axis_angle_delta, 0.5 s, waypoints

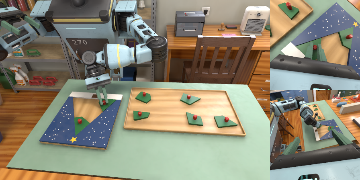R 412 -129 343, 15 85 -51, 99 -10 13, 110. L 519 194 38, 54 32 -78, 52 -86 0, 15. Base. Camera 1134 441 593, -78 -13 -61, -13 99 -4

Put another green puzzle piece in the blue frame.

right position: 0.0 0.0 0.0
left position: 0.0 0.1 0.0; rotation: -0.16 -0.98 -0.05 0.2; gripper: 3.2
base: 0.0 0.0 0.0
